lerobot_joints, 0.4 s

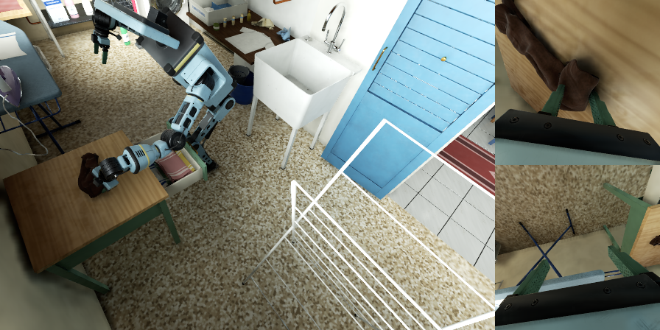R joints 117 76 -52 140 91 -100 62, 406 -316 962, 41 0 -91, 0 100 0, 110. L joints 87 24 -12 53 49 -82 13, 731 342 740, 40 -37 -84, -18 86 -47, 47. Torso joints 291. Base. Camera 640 1185 1806, -43 -40 -81, -77 63 10
{"right_j1.pos": 117.2, "right_j2.pos": 75.7, "right_j3.pos": -52.1, "right_j4.pos": 140.0, "right_j5.pos": 90.8, "right_j6.pos": -100.1, "right_j7.pos": 61.9, "right_grip.pos": 100, "left_j1.pos": 87.2, "left_j2.pos": 23.5, "left_j3.pos": -12.0, "left_j4.pos": 53.1, "left_j5.pos": 48.7, "left_j6.pos": -81.7, "left_j7.pos": 12.6, "left_grip.pos": 43, "t1.pos": 291.3, "forward.pos": 0.0, "left.pos": 0.0, "turn_left.pos": 0.0}

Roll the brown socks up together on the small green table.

{"right_j1.pos": 117.2, "right_j2.pos": 75.7, "right_j3.pos": -52.1, "right_j4.pos": 140.0, "right_j5.pos": 90.8, "right_j6.pos": -100.1, "right_j7.pos": 61.9, "right_grip.pos": 100, "left_j1.pos": 87.3, "left_j2.pos": 23.1, "left_j3.pos": -12.2, "left_j4.pos": 52.5, "left_j5.pos": 48.5, "left_j6.pos": -81.2, "left_j7.pos": 12.5, "left_grip.pos": 35, "t1.pos": 291.3, "forward.pos": 0.0, "left.pos": 0.0, "turn_left.pos": 0.0}
